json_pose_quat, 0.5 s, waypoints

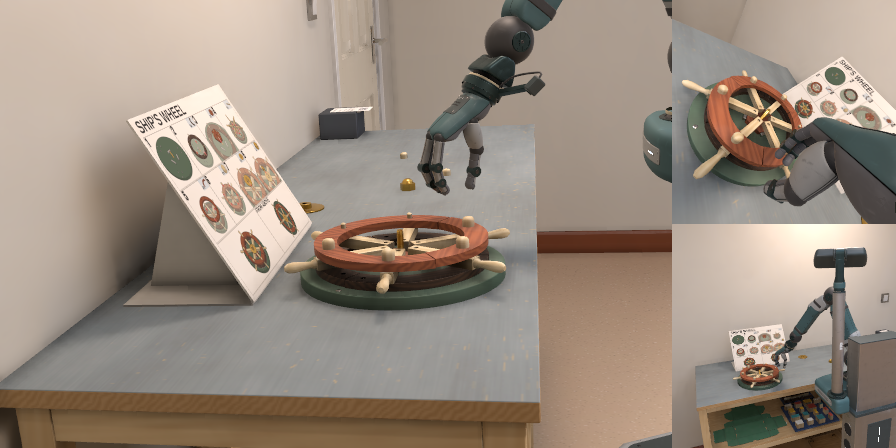R 465 275 108, -1 0 -100, 85 53 -1, 32, tips 15 23 125, 24 70 125, 6 71 126. Base. Camera 341 1669 417, 22 -94 -25, -98 -21 -7
{"arm": {"position": [0.465, 0.275, 0.108], "rotation": [0.005, -0.485, -0.875, 0.005], "gripper": 0.032, "thumb": [0.015, 0.023, 0.125], "index": [0.024, 0.070, 0.125], "middle": [0.006, 0.071, 0.126]}, "base": [0.000, 0.000, 0.000]}

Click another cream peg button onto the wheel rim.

{"arm": {"position": [0.486, 0.074, 0.091], "rotation": [0.004, -0.658, -0.753, 0.006], "gripper": 0.033}}
